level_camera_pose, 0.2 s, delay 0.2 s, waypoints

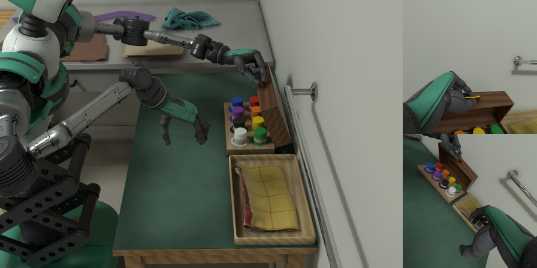R -60 736 1028, 0 100 0, 97 0 26, 63, tips 15 8 124, 21 86 125, 4 86 125, -13 87 122, -27 89 109. L 158 717 1284, 44 55 -71, -86 49 -15, 0, tips 15 -38 124, 16 -56 126, 6 -44 67, -10 -41 60, -21 -40 54. Base. Camera 898, -1 58 82, 100 2 0
R485684507500600500597500526063t500500500i500500500m500500500r500500500l500500500 L539679571544555429414549485000t500500500i500500500m500500500r500500500l500500500 B500500500

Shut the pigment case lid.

Rr500501500 L533682571544552427419558493000t501496498i501505498r500501500l500499500 B500499500
